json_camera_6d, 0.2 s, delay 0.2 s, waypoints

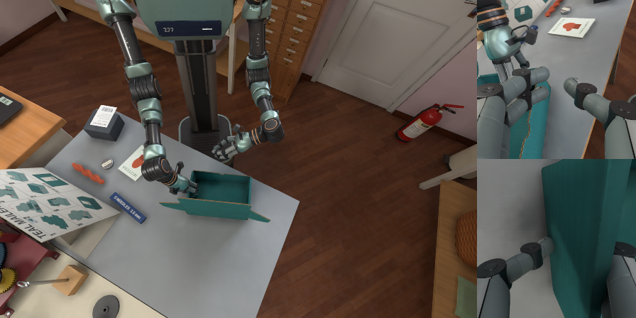R -200 138 909, 31 45 84, 95 -6 -31, 5, tips 0 -10 143, 12 12 146, -12 12 146. L -85 -35 857, -91 30 28, -1 -70 71, 15, tips 0 17 145, 12 -15 146, -12 -16 146. Base. Camera 914, 7 -44 -90
{"right": {"position": [-0.200, 0.138, 0.909], "rotation": [0.088, -0.891, 0.445, 0.948, -0.062, -0.313], "gripper": 0.005, "thumb": [0.000, -0.010, 0.143], "index": [0.012, 0.012, 0.146], "middle": [-0.012, 0.012, 0.146]}, "left": {"position": [-0.085, -0.035, 0.857], "rotation": [-0.408, -0.650, -0.641, -0.006, -0.700, 0.714], "gripper": 0.015, "thumb": [0.000, 0.017, 0.145], "index": [0.012, -0.015, 0.146], "middle": [-0.012, -0.016, 0.146]}, "base": [0.000, 0.000, 0.000]}

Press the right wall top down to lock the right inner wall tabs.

{"right": {"position": [-0.200, 0.137, 0.909], "rotation": [0.075, -0.896, 0.438, 0.948, -0.073, -0.310], "gripper": 0.000, "thumb": [0.000, 0.000, 0.138], "index": [0.012, 0.003, 0.142], "middle": [-0.012, 0.003, 0.141]}, "left": {"position": [-0.112, 0.027, 0.838], "rotation": [-0.389, -0.678, -0.624, 0.050, -0.692, 0.720], "gripper": 0.015, "thumb": [0.000, 0.017, 0.145], "index": [0.012, -0.015, 0.146], "middle": [-0.012, -0.015, 0.146]}, "base": [0.000, 0.000, 0.000]}
